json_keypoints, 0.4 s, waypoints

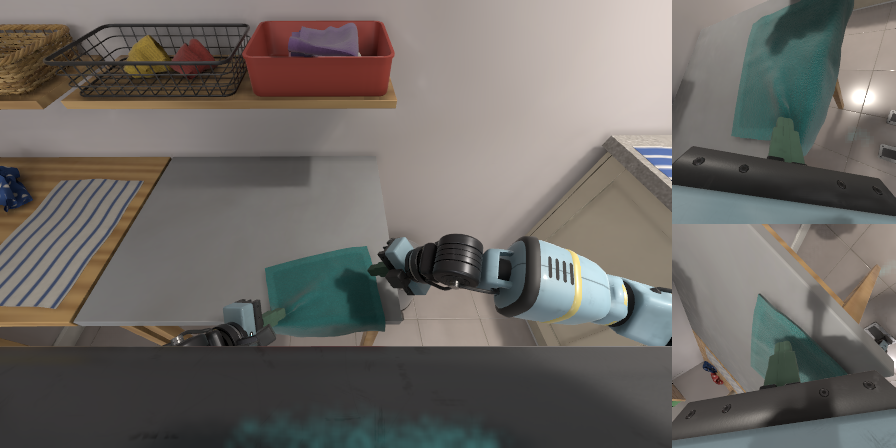R 413 -89 47, 33 53 -78, -50 -60 -63, 0. L 320 123 24, 60 -42 -68, -78 -11 -62, 0. Base. Head 0 52. Camera 129 0 582, 62 0 -79, 0 -100 0
{"right": {"points": [372.5, -152.6, 140.6, 417.7, -82.7, 53.6, 407.6, -94.6, 41.1]}, "left": {"points": [248.3, 173.6, 105.8, 312.5, 122.1, 17.8, 328.1, 124.4, 30.1]}, "base": [0.0, 0.0, 0.000], "head": [0.000, 0.908]}

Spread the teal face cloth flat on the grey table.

{"left": {"points": [248.6, 173.5, 105.1, 312.4, 122.1, 16.9, 328.1, 124.4, 29.2]}, "base": [0.1, 0.1, 0.000], "head": [0.000, 0.906]}
